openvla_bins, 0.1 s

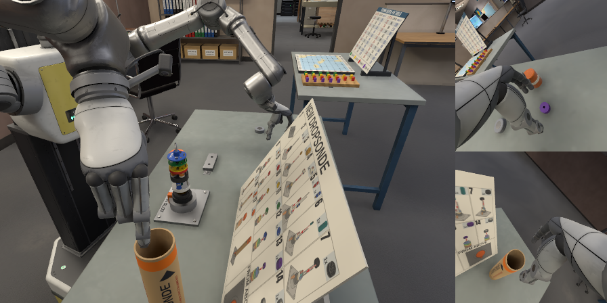R -115 79 360, 2 85 52, 32 49 -81, 48, tips 11 7 134, 16 95 135, 7 47 80, -11 43 71. L 204 -69 1070, 1 85 52, -86 28 -43, 77, tips 11 -2 134, 25 -95 136, 7 -95 135, -11 -44 71. Base. Camera 566, -1 -86 -52

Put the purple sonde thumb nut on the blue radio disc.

128 128 128 128 128 128 118 128 128 128 128 128 128 128 128 128 128 128 128 129 132 130 128 128 128 151 128 125 128 128 131 128 128 131 128 128 128 128 128 128 128
